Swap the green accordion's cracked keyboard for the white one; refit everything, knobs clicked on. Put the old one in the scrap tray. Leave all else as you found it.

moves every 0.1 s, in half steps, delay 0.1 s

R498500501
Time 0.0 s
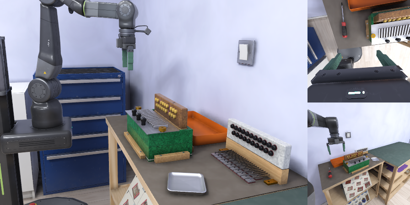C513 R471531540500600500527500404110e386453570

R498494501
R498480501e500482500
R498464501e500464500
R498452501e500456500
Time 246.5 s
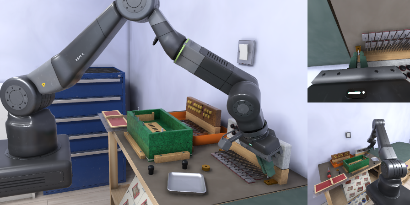C513 R578589418543589514469500595008e486476438

R502506503500502500500
R501506502
R498508501
R498508501
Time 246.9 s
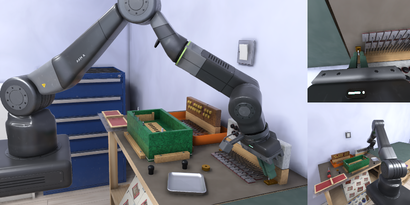C513 R579590418543589514470500595008e487478438

R498508501
R498508501
hold
R498500501
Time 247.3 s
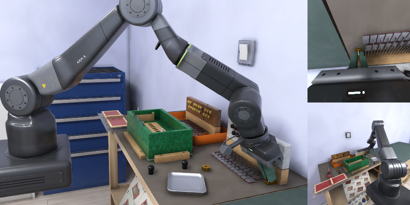C513 R579593418543589514470500595008e488479438

hold
hold
R496498501499500498510
R496498501499500498509
hold
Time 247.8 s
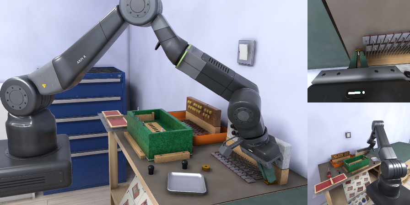C513 R579593418543589514470500595008e488479438

R498498501
hold
hold
hold
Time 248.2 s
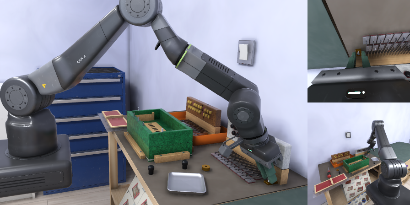C513 R579593418543589514470500595017e488479438

hold
hold
hold
hold
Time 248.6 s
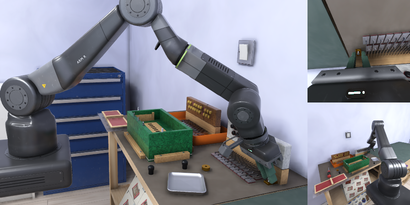C513 R579593418543589514470500595017e488479438

hold
R493474500
R489448498500498500529
R487422502496490501500
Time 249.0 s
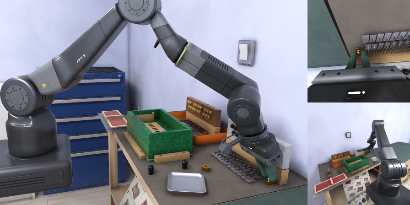C513 R578589418544589514469500595017e487478438

R490408507491480504500
R495392513483468507500
R498388518479460508500
R499404530477448509500
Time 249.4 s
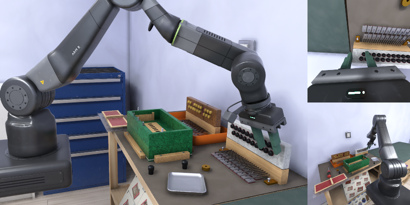C513 R577568420538592513452508587046e480468441

R498432543475436513500
R501460553474426516500
R500482559474422516500
R500496559474420516500
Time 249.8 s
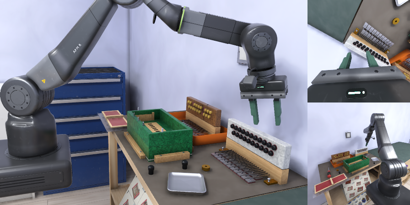C513 R577556429523597510415515550046e479466447

R500498559475420517500
R501500563481420518500
R501502563487424519500
R502512548493446515500
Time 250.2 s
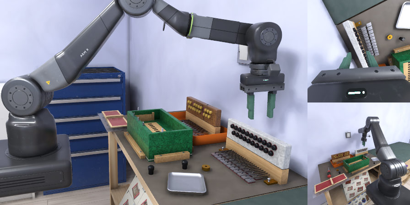C513 R577556443506600502401506490046e484472455

R500518527496470508500
R498512511498488504500
R496502505500496500500
hold
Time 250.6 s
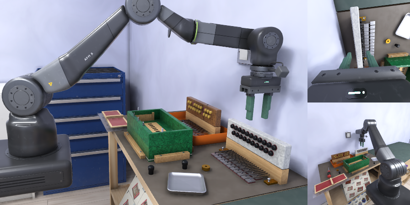C513 R578559448500600500405500469046e488477459

hold
hold
hold
R498498501
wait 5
R498512501
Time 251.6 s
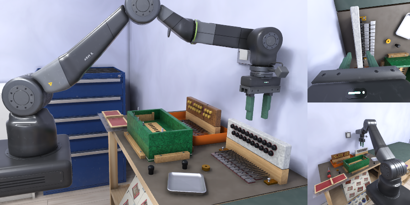C513 R578559448500600500405500469046e488477459

R498528501
R497536500
R497534500
R497532500
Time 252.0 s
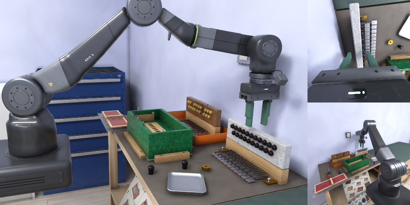C513 R578564448500600500405500469046e489478459

R498528501500502500500
R498516501
R498504501500500500500
hold
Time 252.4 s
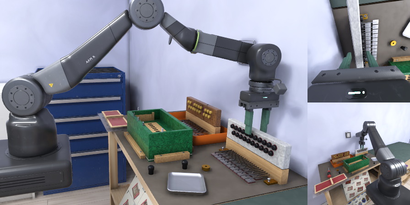C513 R578570448500600500405500470046e491480459

R497498500500500500460
R497498500500500500460
R498498501500500500460
R497498502500500500469
hold
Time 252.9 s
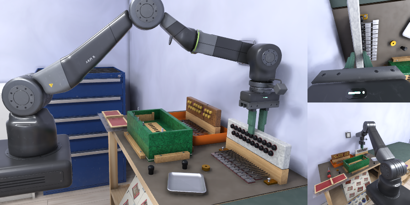C513 R578570448500600500405500470024e491481459

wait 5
R497476502
R492452506
R479432515
R464424525
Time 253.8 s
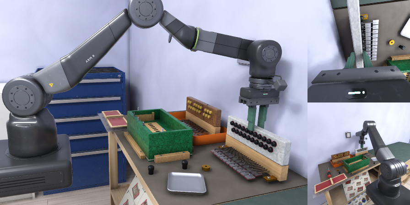C513 R577566448499600500405500470024e489479460

R453418533
R447418540497500500500
R442422543
R437428547
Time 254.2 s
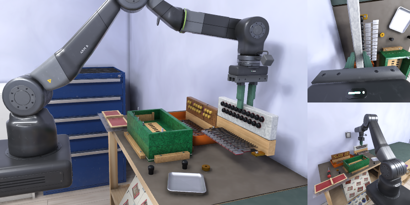C513 R568549455500600499405500470024e479466462

R432440550
R426452555497500500500
R421468558497498500500
R418480560
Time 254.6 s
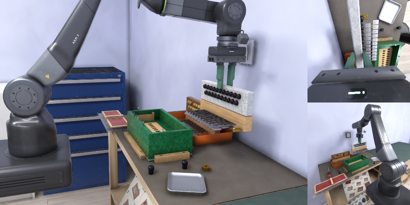C513 R554537466501600498405500470024e463454466

R418490560500500500500
R418494560497500500500
R418496560
R418496560
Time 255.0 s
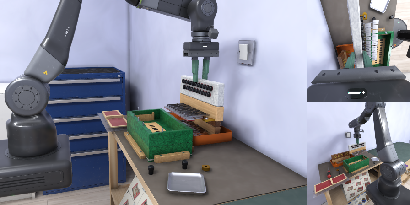C513 R538535477501600497405500469024e448445470

R419498559498500501500
R424500556
R443508540
R464514525500498500500
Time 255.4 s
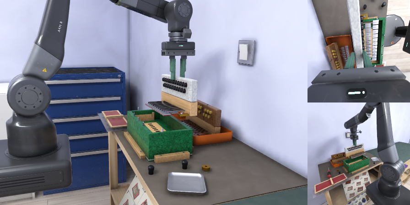C513 R518535492501600495405500469024e435440471

R483510510
R494500502500500500500
R499496498
hold
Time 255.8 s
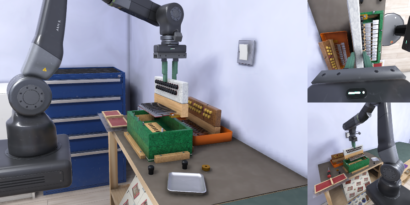C513 R513538495502600495405500469024e433440472

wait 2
R498496497
hold
R498496497
hold
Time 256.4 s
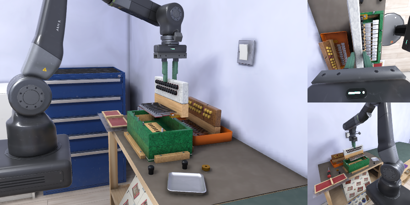C513 R513538495502600495405500469024e433440472

hold
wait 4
R498506497
R498516497501502502500
R498520497
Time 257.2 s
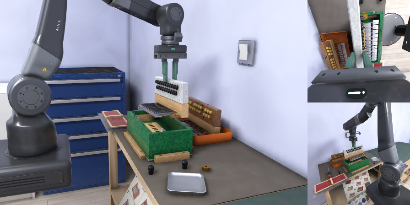C513 R514539495502600495405500469024e433440472

R498518497500500500500
R497514500
R497512500
R497514500
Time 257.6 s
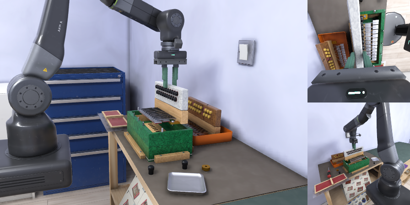C513 R514543494501600496405500469024e435441473

R497512500
R495506506
R494500509
R495500503503500500500
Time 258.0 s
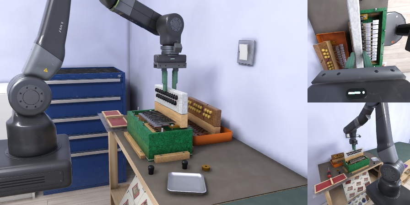C513 R513547495501600496405500469024e436441474

R499502496506500501500
R501504494507500503500
R501504494507500503500
R499506496
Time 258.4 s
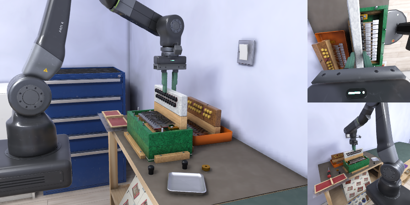C513 R513548495501600498405500469024e437441473

R497504495
R498500497
hold
hold
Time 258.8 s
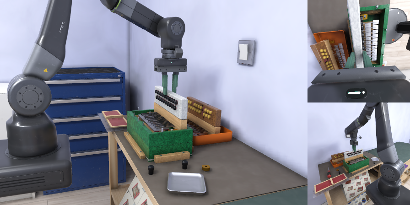C513 R514549494500600500405500469024e438442473

hold
R497504500
R498512497
R498516497
R496516498
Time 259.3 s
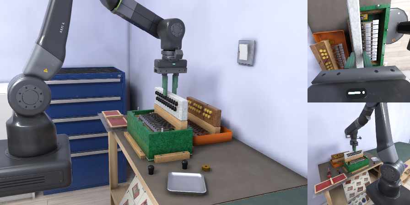C513 R514551494500600500405500469024e439442473

R497514500
R499510498
R499504498
hold
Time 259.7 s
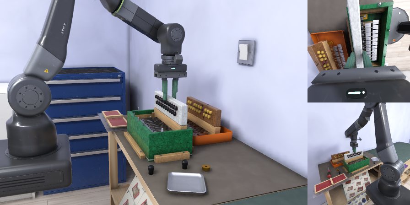C513 R514555494500600500405500469024e440443474

hold
hold
R499500498
R499504498
R498506497
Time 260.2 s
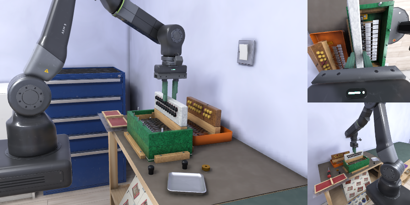C513 R514556494500600501405500469024e441443474

R496506498
R496506498
R499506498
hold
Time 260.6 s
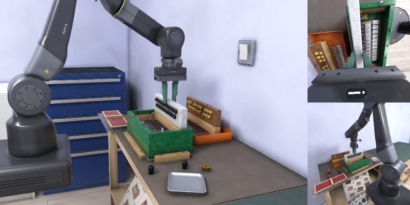C513 R514557494500600500405500469024e442443475

R499496498
hold
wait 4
R496500498500500500522
hold
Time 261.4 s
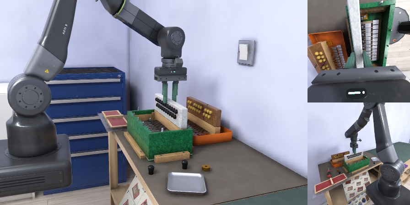C513 R514557494500600500405500469024e442444475

hold
hold
R499498498
hold
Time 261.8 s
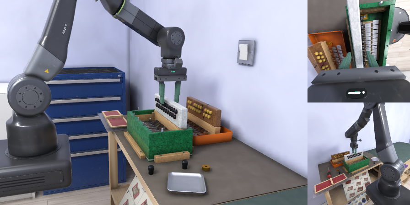C513 R513558494500600500405500469046e442443475

hold
hold
R496472501
R495448506500494500500
R488454521499466496500
